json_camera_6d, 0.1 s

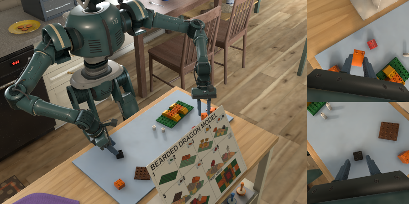R -168 195 1418, 45 61 65, 31 58 -75, 47. L 239 52 1574, 5 97 22, -100 4 1, 30. Base. Camera 1088, -4 -79 -62
{"right": {"position": [-0.168, 0.195, 1.418], "rotation": [0.835, -0.545, -0.074, 0.311, 0.579, -0.753], "gripper": 0.047}, "left": {"position": [0.239, 0.052, 1.574], "rotation": [-0.002, 0.220, -0.975, -0.999, 0.043, 0.012], "gripper": 0.030}, "base": [0.000, 0.000, 0.000]}

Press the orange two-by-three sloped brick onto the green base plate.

{"right": {"position": [-0.168, 0.195, 1.418], "rotation": [0.836, -0.544, -0.074, 0.311, 0.579, -0.754], "gripper": 0.047}, "left": {"position": [0.218, 0.028, 1.593], "rotation": [-0.152, 0.219, -0.964, -0.988, -0.059, 0.142], "gripper": 0.000}, "base": [0.000, 0.000, 0.000]}
